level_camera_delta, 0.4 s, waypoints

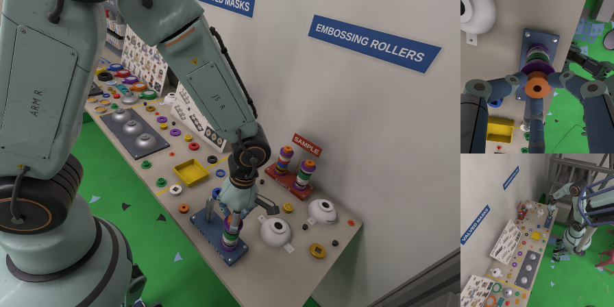R 71 521 351, 1 100 0, -92 1 -40, 28, tips 0 -22 146, 19 12 146, -19 10 146. Base. Camera 678, 7 65 76, 99 -11 0

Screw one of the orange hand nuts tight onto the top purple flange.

R500501500498408500514t500492500i508503500m493505500 B500500500
